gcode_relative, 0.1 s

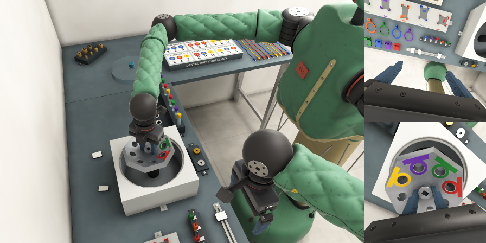R 772 5 171, 0 0 -100, -74 68 0, 34. L 609 378 350, 0 0 -100, 0 -100 0, 110. Base. Camera 853 607 947, -23 -65 -73, -95 31 2

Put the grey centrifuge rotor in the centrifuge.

T1 G91 G1 X-0.7 Y0.7 Z0.6 A0.0 B0.0 C0.0 S0.0
